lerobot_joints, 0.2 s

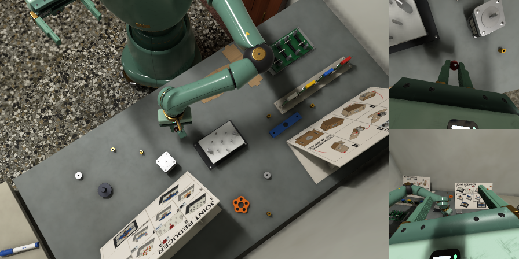R joints 111 44 -49 135 -131 70 20, 440 -32 520, 60 79 -14, 79 -57 22, 110. L joints 101 44 -99 105 -134 92 53, 553 215 78, 19 5 -98, 27 -96 0, 20. Torso joints 203. Base. Camera 806 327 1241, -22 -4 -98, -18 98 0
{"right_j1.pos": 111.3, "right_j2.pos": 44.3, "right_j3.pos": -48.6, "right_j4.pos": 135.2, "right_j5.pos": -131.3, "right_j6.pos": 70.1, "right_j7.pos": 20.5, "right_grip.pos": 100, "left_j1.pos": 101.3, "left_j2.pos": 44.4, "left_j3.pos": -99.5, "left_j4.pos": 105.4, "left_j5.pos": -134.4, "left_j6.pos": 91.8, "left_j7.pos": 52.8, "left_grip.pos": 18, "t1.pos": 203.1, "forward.pos": 0.0, "left.pos": 0.0, "turn_left.pos": 0.0}

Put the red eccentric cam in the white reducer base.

{"right_j1.pos": 111.4, "right_j2.pos": 44.2, "right_j3.pos": -48.6, "right_j4.pos": 135.2, "right_j5.pos": -131.3, "right_j6.pos": 70.1, "right_j7.pos": 20.5, "right_grip.pos": 100, "left_j1.pos": 102.3, "left_j2.pos": 47.5, "left_j3.pos": -99.8, "left_j4.pos": 105.4, "left_j5.pos": -131.6, "left_j6.pos": 88.9, "left_j7.pos": 41.7, "left_grip.pos": 8, "t1.pos": 203.1, "forward.pos": -0.3, "left.pos": 0.1, "turn_left.pos": 0.0}
